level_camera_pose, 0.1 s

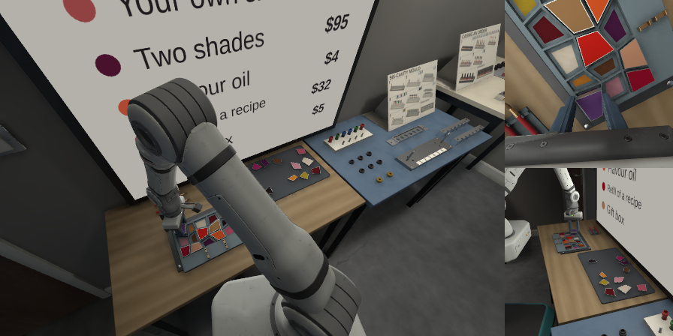R -258 733 369, 0 100 0, 1 0 -100, 38. Base. Camera 774, 0 74 67, 100 0 0
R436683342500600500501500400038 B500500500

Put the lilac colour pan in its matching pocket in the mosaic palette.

R435685342500600500501500400000
